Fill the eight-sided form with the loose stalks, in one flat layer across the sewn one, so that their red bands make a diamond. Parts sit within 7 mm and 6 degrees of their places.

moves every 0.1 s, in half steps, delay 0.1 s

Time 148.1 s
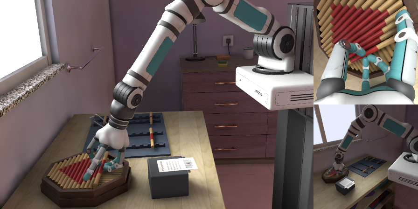C518 R452638504462593496593537496009t500485633i596469642m507509634r493509633l397467638e539508541

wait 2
R501500502t500502499m499497498r500499500
R501502502t500501500m500499500r500499500
Rt500499500m500501500r500501500
Rm501501500r500501500
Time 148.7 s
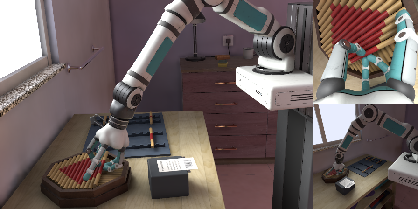C518 R452639504462593496593537496009t500485633i596469642m507509634r493510634l397467638e539508542

R497498503t500498500m501502500r499502500
R493498502t500498500
R495496503t500495500m503504500r497504500
R501494502t500497500
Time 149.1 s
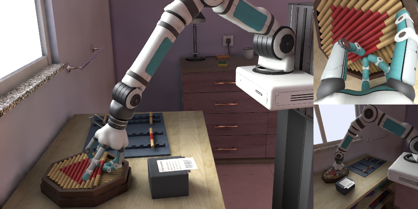C518 R451639504462593496593538496013t500484633i596468641m508511634r492511634l397467638e539509542

R505486504t500499500
R505476504498504499500t500501500i505498497m501502500l497499497
R507466512491522495500t500500499i510497493m502503499r499502499l494498495
R512460524484542489500t500499500i512497492l492498493
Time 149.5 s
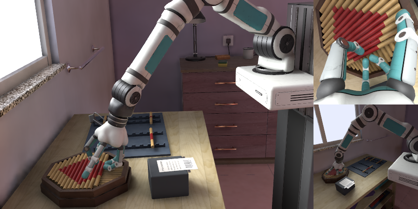C518 R451636505462593496593537495020t500481633i596468641m510514634r490514634l397467638e539507542

R519464541482554484500t500499500i511497492l492497493
R528472554482558484500i508498494l493498494
R532480563482560484500i505498495l493498494
R533486566484562485500i503499497l496499496
